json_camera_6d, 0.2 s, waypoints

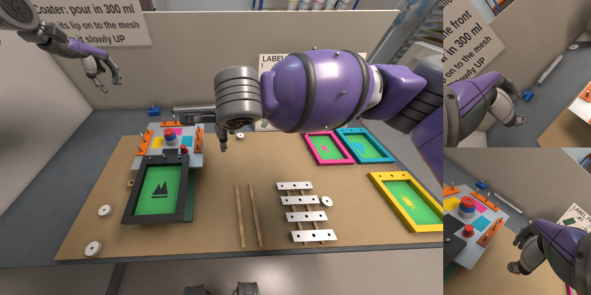R 4 -19 434, 1 67 75, -6 -74 66, 38, tips 15 20 125, 24 73 125, 7 73 125, -10 40 66. L -363 -205 481, 0 64 77, -22 75 -63, 38, tips 15 -20 125, 24 -74 125, 6 -74 126, -10 -41 66. Base. Head -3 50. Camera 465, 0 -65 -76
{"right": {"position": [0.004, -0.019, 0.434], "rotation": [-0.998, 0.045, -0.033, -0.056, -0.745, 0.665], "gripper": 0.038, "thumb": [0.015, 0.020, 0.125], "index": [0.024, 0.073, 0.125], "middle": [0.007, 0.073, 0.125], "ring": [-0.010, 0.040, 0.066]}, "left": {"position": [-0.363, -0.205, 0.481], "rotation": [0.975, 0.171, -0.140, -0.221, 0.747, -0.627], "gripper": 0.038, "thumb": [0.015, -0.020, 0.125], "index": [0.024, -0.074, 0.125], "middle": [0.006, -0.074, 0.126], "ring": [-0.010, -0.041, 0.066]}, "base": [0.000, 0.000, 0.000], "head": [-0.044, 0.868]}

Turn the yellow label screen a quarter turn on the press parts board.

{"right": {"position": [0.060, -0.023, 0.445], "rotation": [-0.998, 0.047, -0.029, -0.054, -0.744, 0.666], "gripper": 0.038, "thumb": [0.015, 0.020, 0.125], "index": [0.024, 0.073, 0.125], "middle": [0.007, 0.073, 0.125], "ring": [-0.010, 0.040, 0.066]}, "left": {"position": [-0.363, -0.205, 0.482], "rotation": [0.975, 0.172, -0.139, -0.221, 0.746, -0.628], "gripper": 0.039, "thumb": [0.015, -0.020, 0.125], "index": [0.024, -0.074, 0.125], "middle": [0.006, -0.074, 0.126], "ring": [-0.010, -0.041, 0.066]}, "base": [0.000, 0.000, 0.000], "head": [-0.045, 0.868]}
